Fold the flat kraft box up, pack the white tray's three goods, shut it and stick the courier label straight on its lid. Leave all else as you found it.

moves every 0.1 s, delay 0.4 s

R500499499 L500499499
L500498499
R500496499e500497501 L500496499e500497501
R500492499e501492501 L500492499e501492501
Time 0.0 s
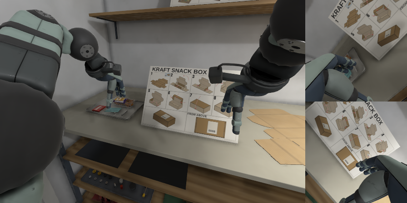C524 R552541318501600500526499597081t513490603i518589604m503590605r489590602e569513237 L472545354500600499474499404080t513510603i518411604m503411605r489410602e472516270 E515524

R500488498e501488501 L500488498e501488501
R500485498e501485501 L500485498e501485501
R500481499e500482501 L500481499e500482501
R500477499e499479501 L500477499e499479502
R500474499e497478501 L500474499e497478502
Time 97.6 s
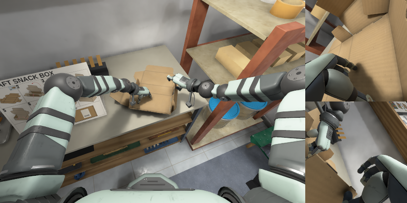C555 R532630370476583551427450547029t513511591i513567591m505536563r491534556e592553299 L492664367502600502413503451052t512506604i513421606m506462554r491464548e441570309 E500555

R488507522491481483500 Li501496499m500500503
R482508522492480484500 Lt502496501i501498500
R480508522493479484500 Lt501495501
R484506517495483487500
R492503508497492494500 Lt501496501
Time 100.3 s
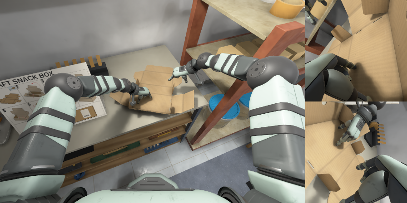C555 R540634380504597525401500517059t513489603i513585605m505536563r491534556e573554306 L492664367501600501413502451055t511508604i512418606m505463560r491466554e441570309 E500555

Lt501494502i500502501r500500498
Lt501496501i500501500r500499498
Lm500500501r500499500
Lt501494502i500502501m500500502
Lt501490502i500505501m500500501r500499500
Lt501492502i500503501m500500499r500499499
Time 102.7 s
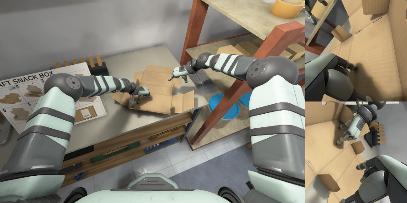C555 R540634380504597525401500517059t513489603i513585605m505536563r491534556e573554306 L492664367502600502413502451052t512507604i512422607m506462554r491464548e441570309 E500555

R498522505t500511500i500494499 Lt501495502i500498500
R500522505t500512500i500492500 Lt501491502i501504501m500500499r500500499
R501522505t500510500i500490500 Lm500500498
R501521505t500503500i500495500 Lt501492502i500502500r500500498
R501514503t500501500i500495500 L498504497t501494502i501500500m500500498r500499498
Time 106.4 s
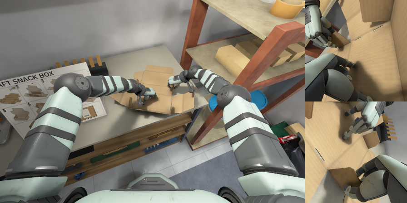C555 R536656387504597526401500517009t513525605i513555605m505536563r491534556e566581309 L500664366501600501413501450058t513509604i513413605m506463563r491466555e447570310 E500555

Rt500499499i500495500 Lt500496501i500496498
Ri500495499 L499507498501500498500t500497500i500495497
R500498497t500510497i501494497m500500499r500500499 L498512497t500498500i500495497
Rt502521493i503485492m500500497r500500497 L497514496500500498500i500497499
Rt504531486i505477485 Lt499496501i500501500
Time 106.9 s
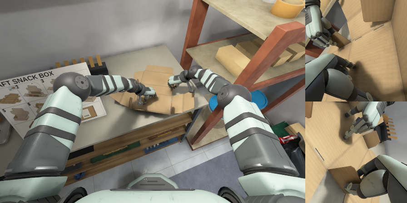C555 R536656386504597525401500517000t513529605i514547606m505537563r491534556e566581308 L500663366500600500413500450051t513503605i512415605m506463563r491466555e447569309 E500555

Rt504532483i506473482m500500497 L495514496
Ri506474482m500500497r500500498
Rr500500498 Lt501494502
R498499499m500500497r500500498
Rr500500498
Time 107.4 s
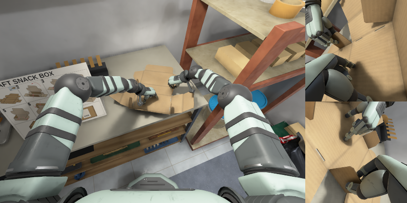C555 R536655387504597526401500517000t513532604i515541604m505537561r491534554e566580309 L500664367501600501414502450056t512507604i512414605m506463563r491466555e447571310 E500555

hold
Ri506475483m500500498r500500498 Lt501493501i501498499
R497497496503500500500
R496493492507500499500m500500498r500501498
R497491487510500498500 Lt500493502
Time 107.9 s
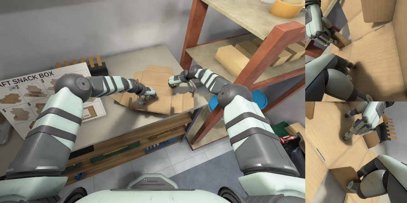C555 R536655387504597525401500517000t513533604i515541603m505538557r491534551e566580309 L500664367501600501414502450055t512507604i512416605m506463563r491466555e447571310 E500555

R497491485511500498500t505531482i506474482m500500498
R496492485510500498500 Lt500492502
R496493485510500498500m500500498r500501499 Li499498499
R496495484510499498500
R496497484511499498500 Lt500491502i499497498
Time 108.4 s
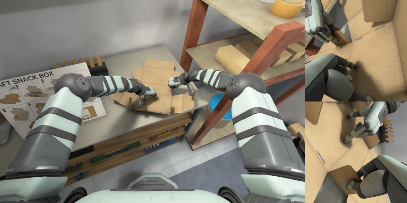C555 R536653383506593536401500517000t512533604i514541604m505538555r491535548e568569309 L500664366501600501414501450056t513508604i513416605m506463563r491466555e447570310 E500555

R495499484510500499500 Lt500490502i498497498
R495500483510500499500 Li498496498
R495503482510499498500 Lt500489502i498496497
R494505483510499498500 Lt500488503i497495497
R494508484508499498500 Lt500487503i497494497
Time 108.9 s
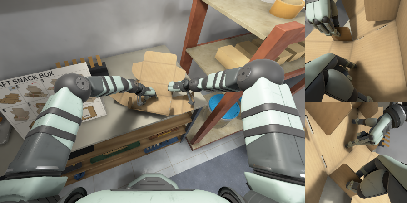C555 R535651376509584554402500517000t513533604i514541604m505538553r491536547e569557308 L500664366501600501413502450056t513509604i514416606m506463563r491466555e447570310 E500555

R495511485507499499500 Lt500486503i497494497
R495513485505499499500 Lt500486503i498494497
R496514487503500499500 Lt500485503i499495497
R497513491501499499500 Li500495497
R497512494499499500500t511531482 Lt500484503i500495497
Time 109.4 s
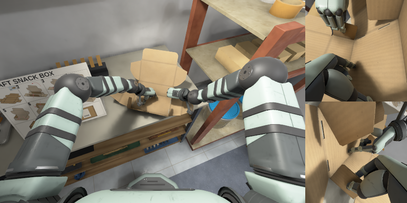C555 R534652370512571569402500517000t511533604i514541604m505539552r491536547e569555308 L500664366501600501413502450058t512509604i512414605m506463563r491466555e447571310 E500555

Li500496497
Rt512532482i506475483 Lt500484503
Li501497498
R498512495495501500500 Lt500483503i501497498
R496516492493504500500 Li501497498
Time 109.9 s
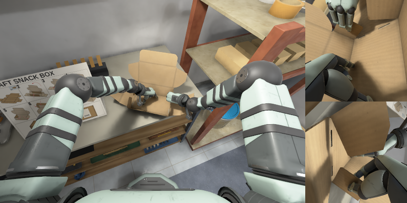C555 R534653367513565575402499518000t507533603i514541604m506539551r491536547e569558309 L500664367501600501414501450058t512509604i511412604m506463563r491466555e447571311 E500555

R496519490495505500500t514532481 Li501497498
R497521491498503500500t511532482i506475482 Li501497498
R498519494499500499500 Lt500483503i501497498
L498513498501500498500t501482503i501497498
Li501497498
Li501497498
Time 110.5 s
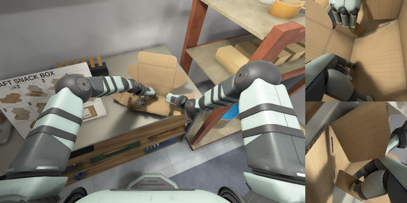C555 R533655366517566573403499524000t505533603i515541604m506538550r491536547e568559309 L500664367501600501414501450058t512508604i512411604m506463563r491466555e447571311 E500555

Li501498498
L498512498t501482503i501498498
L496506497500503497500
L495499495500505497500t502482503
L496490496501505497500i500499499
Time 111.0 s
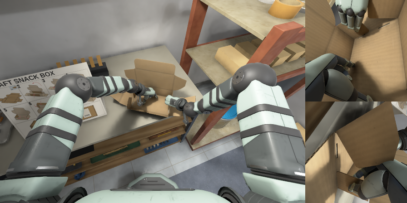C555 R533657364518566573403499525000t506533603i515540603m505539551r491536547e568560310 L500664367500600501414501449057t512508604i513411604m506463563r491466555e447571311 E500555

L498481497501504498500t502490501i500502500
R500512498 L498471499t500505499
L498467499t499513498i499501500
L498466498500499499500t499515498
L497469495500496499500
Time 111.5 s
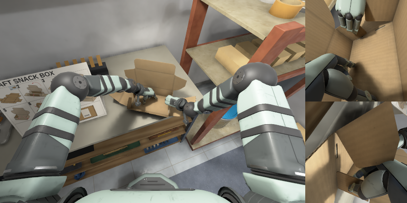C555 R533657364518566573403499525000t506533603i515540603m505538550r491536547e568560309 L499663365501600500412501453046t513497606i513412604m506463563r491466555e445568311 E500555

L492479485500487500500
L487491475499479500500
L485498470499475500500e481481490
L485500470499474501500e485485491
L485501470499474501500e492487493
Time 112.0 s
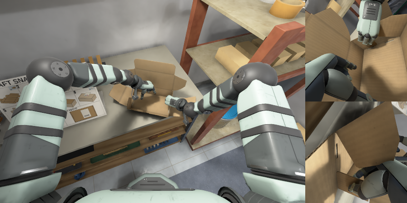C555 R533657363518566573403499525000t506533603i515540603m505539550r491536547e568560309 L498646363503600501412503453051t513505605i513418606m506463563r491466555e441554308 E500555

L485502470499474501500
L486505472499475500500
L488508476499477500500
L493516491500485500500
L499524505500493501500
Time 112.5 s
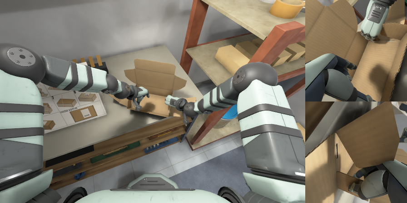C555 R533657363518566573403499525000t506533603i515540603m505539550r491536547e568560309 L490643348501600501440502420053t513506605i512418606m506463563r491466555e433543303 E500555

L502528513
L503526513
L502516508
hold
L500501501
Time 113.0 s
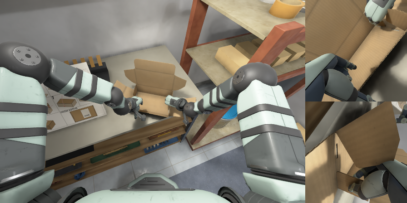C555 R533657364518566573403499525000t506533603i515540603m505539550r491536547e568560309 L486649340501600501469501405053t513506605i512418606m506463563r491466555e437545305 E500555

hold
Lt500499500i500497499
L500500501t500496500i500501499
L500500503t500495500i500501499
L500500504t500496500
L500500503t500496500i500498499
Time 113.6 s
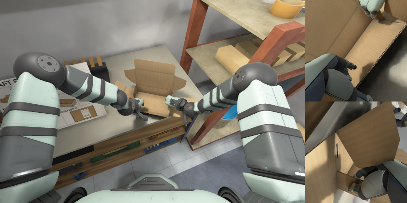C555 R533657363518566573403499525000t506533603i515540603m505539550r491536547e568560309 L487656344500600501470501405052t513506605i512418606m506463563r491466555e440551307 E500555

L501500503t500496500
L501499503t500496500i500495499
L500500503t500496500i500492498
L500500504t500496500
L500500504
L501499503t500497500
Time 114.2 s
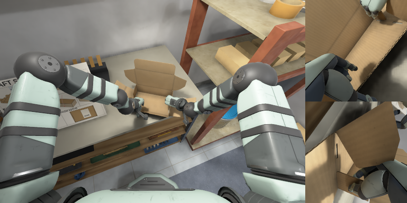C555 R533657363518566573403499525000t506533603i515540603m505539550r491536547e568560309 L487656345500600501470501405044t513499605i513423607m506463563r491466555e440551307 E500555

L501500503t499497500
L501500504
L500500504t500501500i500499500
L500499504t500495500i500506501m500500499r500500499
L500500504t501486499i501514502m500500497r500500498
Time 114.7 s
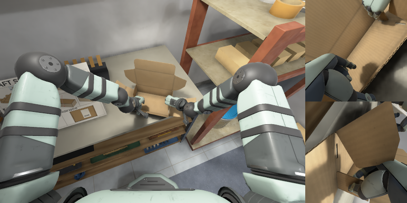C555 R533657363518566573403499525000t506533603i515540603m505539550r491536547e568560309 L487656347500600500470501405042t513495605i513417606m506463563r491466555e440551307 E500555

L501500504t501479498i501520502r500500497
L501500504m500500497
Lt502482498i500513499m500500497r500500498
Lt503485498i500508498r500500498
Lt504471493i502521492m500500497r500500498
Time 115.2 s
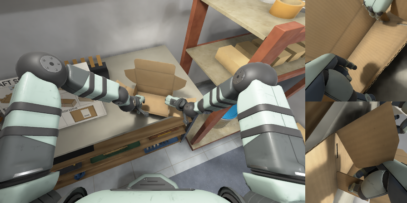C555 R533657364518566573403499525000t506533603i515540603m505539550r491536547e568560309 L488656348500600500470501405038t512493604i513422607m506463562r491466555e441551307 E500555

Li502517493r500500498
Lt504478494i501512495m500500497r500500498
L503499502t503487497r500499498
Lm500500498r500499498
Lm500499498
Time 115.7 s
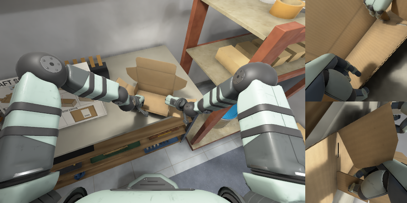C555 R533657364519566573403499525000t506532603i515540603m505539551r491536547e569560309 L487656348500600500469501405010t511477603i514445605m506463557r491466551e441551307 E500555

Lt504488496r500499499
Lr500499499
hold
Lr500499499
hold
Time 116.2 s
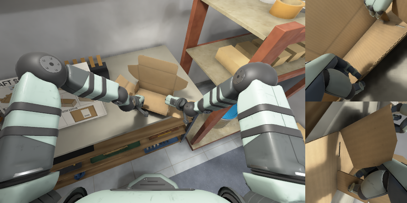C555 R533657364518566573403499525000t507532603i515540603m505539551r491536547e569560309 L487656348501600501469501405000t510467602i514452602m506463553r491465548e441551307 E500555

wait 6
R499511497501501497500 L504500504
R499510497504503495500 L504500505
R497509497505504494500 L504500505t504487495
R496508496506504493500 L505500505
R496508495507504493500 L505500505
R495508495507504493500 L505500504
R495508494506502494500 L505500503
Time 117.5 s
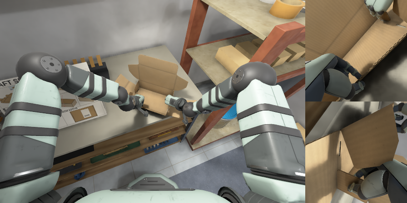C555 R533656364522564574404501528000t508532603i515540603m505539551r491536547e568559309 L487656349501600501470501405000t510466602i514451602m506462553r491464547e441551307 E500555

hold
hold
hold
R496509494499498500500e501509501 Lt507488496
R496508494494496502500
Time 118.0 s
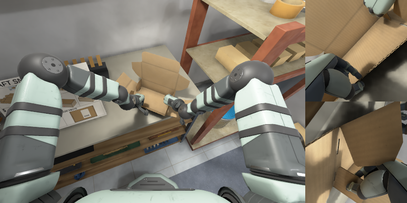C555 R533655364533558575407506536000t511531604i515540603m505539552r491536547e565559308 L487656350501600502469502405000t509466602i514450602m506462553r491464547e441552307 E500555

R496506496491496504500
R497504498490496505500
R498503499489496505500 Lt504488496i501508498
R500503500487496505500 L502500499499500500500i501508498
R500503500486497506500 Lt503487495
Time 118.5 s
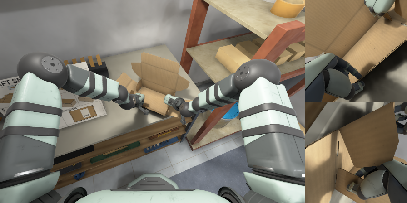C555 R533655363529565570406506533000t509531604i515540603m505539552r491536547e568557308 L488656350501600501469502405000t510465602i514451602m506462553r491464547e441551306 E500555

R500503500485497506500t510532482 Lt503486495i502509497
R499503501485496507500 L501501499i502510496
R499504501485496506500
R499504500490498504500 Lt503486494i501511496
R499505499495499502500
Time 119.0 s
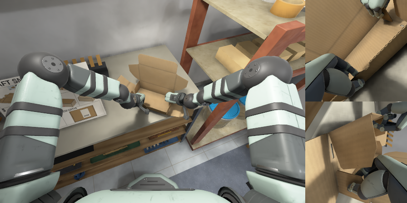C555 R533655363519581556404503528000t508532603i515541603m505539552r491536547e571554307 L488655351501600500470501405000t512463602i514452603m506462553r491464547e441551307 E500555

hold
hold
R499504499498503501500 L501502499500503500500
R499503498498507501500 L501502498500506500500
R500503498498507501500 L502502495500506500500
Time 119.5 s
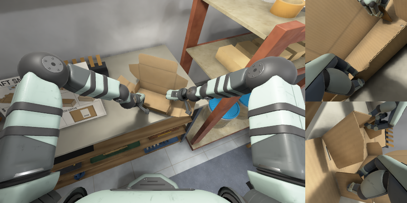C555 R532655364511589544403500525000t509532604i515541603m505539551r491536547e573554306 L488655351501600501470501405000t511462603i514452603m506462553r491464547e441551307 E500555

R501502497498505500500 L505502492
R504502495498500500500 L510502488499499500500t503485494i502512495
R506502494499495501500 L514502485499496499500
R508502494499492501500 L516502484499494499500
R508502494498491500500 L517502484500493500500
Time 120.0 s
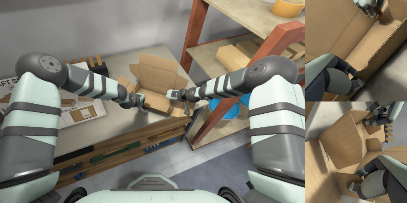C555 R533655363515589543406500533000t508533603i515541603m505539551r491536547e573553306 L489655350500600501464501407000t511462603i514452603m506462553r491464547e441551306 E500555

R507502495498491500500t511531483 L516502484500492500500e518508504
R506502495499492501500 L516503483499493500500e518507503
R506503494499492501500 L516503484499493500500e520507502
R507503493499492500500 L516503484500493500500
R507502493498491500500 L517502484500492499500
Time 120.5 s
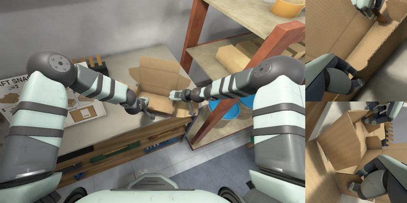C555 R537655361512589544403500526000t508533603i515541603m505539551r491536547e576553305 L494655344501600501472501404000t511462603i514452603m506462553r491464547e446550306 E500555

R507502494498491500500 L516502484500492499500
R507502494498492500500 L516503484500493500500
R507503493498492500500 L516503484500493500500
R507503494499492500500 L516502484499493500500
R507503494499491500500 L516502484499493500500
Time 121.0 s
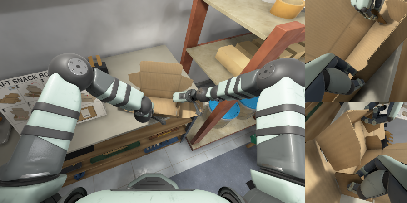C555 R541655360505589545401500511000t509532604i515541603m505539552r491536547e579554304 L502655336501600501487501401000t511462603i514452603m506462552r491464547e456553307 E500555

R508502493498491500500 L515502485500492499500
R507502494498492500500 L514502486500493499500
R504503495 L509502490500496500500
R501503496 L504502495
hold
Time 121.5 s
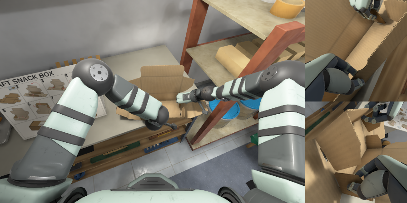C555 R545655358499589545400500497000t509533603i515541603m505539551r491536547e582555303 L509655328500600501500501400000t511462603i514452603m506462552r491464547e468555306 E500555

L501502498499500499500t502485493
hold
hold
B499499506
B498497518
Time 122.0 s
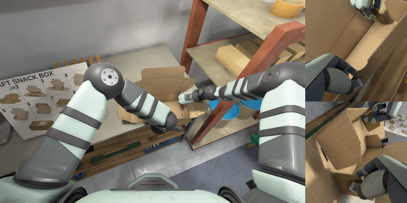C555 R546655357496589545400500492000t509533603i515541603m505538551r491536547e583555303 L512655326500600501506501400000t511462603i514452603m506462553r491464547e474557304 E500555

B496493533
L498502499 B495490547
B494489559
B493487567
B493486572
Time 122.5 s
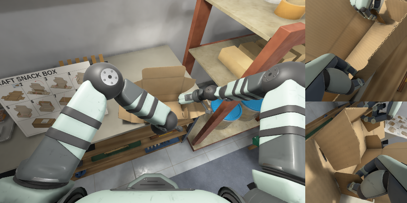C555 R546655357496589545400500492000t509532604i515541603m505539551r491536547e583555302 L512655325501600501506501400000t511462603i514452603m506462553r491464547e474557305 E500555

B493485574
B493486572
R499503498 B493487567
B493489559
B494491548
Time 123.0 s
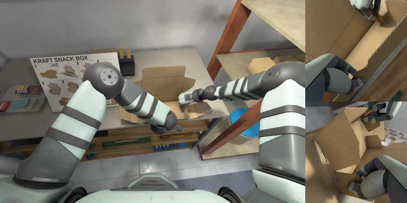C555 R546655357497589545400500492000t510532604i515541603m505539551r491536547e583555303 L512655325501600501506501400000t511462603i514452603m506462553r491464547e473557304 E500555

B496493535
Lt501485493 B498496519
hold
hold
hold
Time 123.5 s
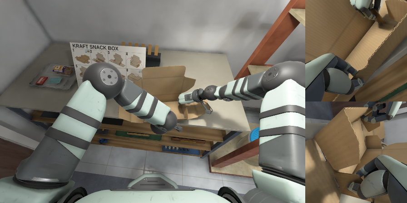C555 R546655357497589545400500492000t510532604i515541603m505539551r491536547e583555303 L512655326501600501506501400000t511462603i514452603m506462553r491464547e474557305 E500555

hold
R500500503499500500500 L500500503
R500501506 L500500506
R500504505499499500500 L500500508499500501500
R500506500 L499500509
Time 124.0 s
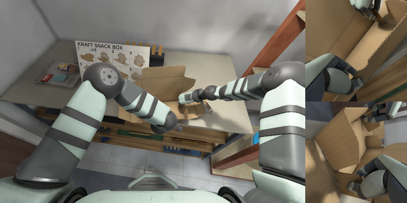C555 R546655357496589545400500492000t510532604i515541603m505539551r491536547e583555303 L512655326501600500506500400000t511462603i514452603m506462553r491464547e473557305 E500555

R500506498500499499500 L499501509
R500507498 L499501510t501483492
R500507498501500500500 L498502510i502509496
R499507497502500500500t512531483i506474482 L498502510
R499507497506501499500 L499502507t501480490i501507497
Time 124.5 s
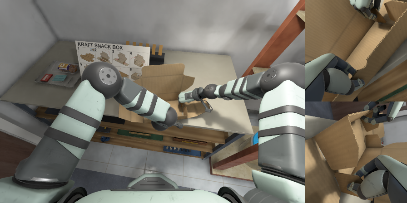C555 R546655359496589546400500492000t509533603i515541603m505539551r491536547e583556304 L513655329500600499506499400000t511463603i514454603m506462552r491464547e473556305 E500555

R498507496510502497500 L499503505t502479490i501505498
R499507496512503497500
R499507496511502497500
R500507496511502497500
R499507496511502497500 Lt503478490
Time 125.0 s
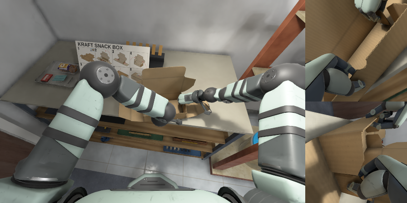C555 R546656359498584554400501494000t510533604i515541603m505539552r491536547e583557304 L513655332500600499505499400000t510466604i514456602m506461552r491464547e471556306 E500555

R499508496511503497500 Li500504499
R500508496510502497500
R500507497506501498500
hold
Li501504498
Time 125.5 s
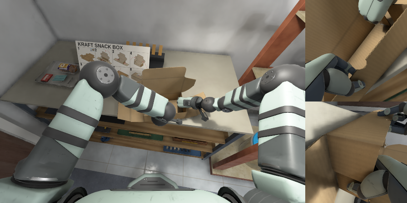C555 R546656359505569572400507500000t510532604i515540603m505538552r491536547e583558304 L513655333500600499505499400000t510466604i515456602m506461552r491464547e471556306 E500555

hold
Lt502483493i500503499
L499503501t501494498i500501500m500500501
L499502501t500501500i500499500
L499502500i500499500
L499501499i500499500
L499501498t500500499i500498500
L499498498t500503500i499496501r500500501
L499487498t501510500i499490502m500502503r500501503
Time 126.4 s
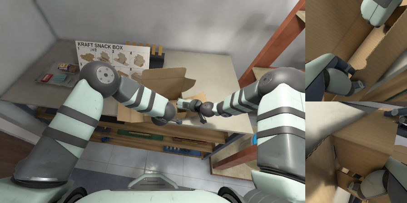C555 R546656359507563577400508503000t510532604i515540603m505538553r491536547e584560304 L513654333500600499506499400000t510467604i514456603m505461552r491464547e471556306 E500555

L499474498t503515500i499486502m500502507r500501504
L498467498t504519499i499484502m500501504r500501504
L494467499501502500500t502510500m500501505r500501505
L480470501502506500500t500503500i499495500m500501504
L464472503503510500500r500501503e451475499
